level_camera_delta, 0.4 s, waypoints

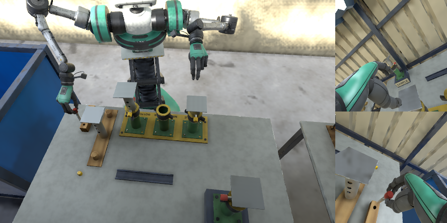R -508 884 653, 11 98 -14, -30 -10 -95, 14, tips 15 33 124, 24 63 125, 7 61 126, -10 42 56, -22 42 51. L 112 668 691, 0 87 -48, -6 48 87, 71, tips 15 -4 125, 24 -90 125, 6 -90 126, -10 -40 66, -22 -39 60. Base. Camera 1074, -1 81 58, 100 1 0

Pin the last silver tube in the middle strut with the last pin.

R504493503471498507486t501516495i499492498m499492497r500500500l500500501 L407492486495479524501t500500500i499500501m500500500r500500500l500500500 B500500500
